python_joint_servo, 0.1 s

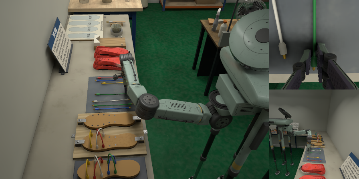R joints -5 102 88 89 -105 -92 97, 634 -359 19, -6 0 -100, -3 -100 0, 11. Torso joints 604. Base. Camera 736 752 1027, -9 -74 -66, -99 10 3
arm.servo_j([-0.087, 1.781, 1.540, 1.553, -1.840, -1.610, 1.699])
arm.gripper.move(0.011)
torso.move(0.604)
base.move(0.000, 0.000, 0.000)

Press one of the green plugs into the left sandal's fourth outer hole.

arm.gripper.move(0.000)
